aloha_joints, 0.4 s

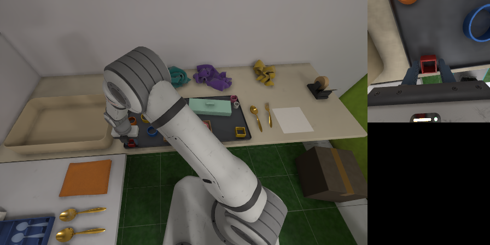R joints -62 48 101 0 31 52, 314 485 828, 0 0 -100, 18 -98 0, 41. Torso joints 540. Camera -6 163 1559, 55 10 -83, 18 -98 0
[-1.089, 0.841, 1.756, -0.005, 0.543, 0.910, 0.37, 0.540]

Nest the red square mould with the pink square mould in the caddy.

[-1.089, 0.840, 1.755, -0.005, 0.545, 0.910, 0.18, 0.540]
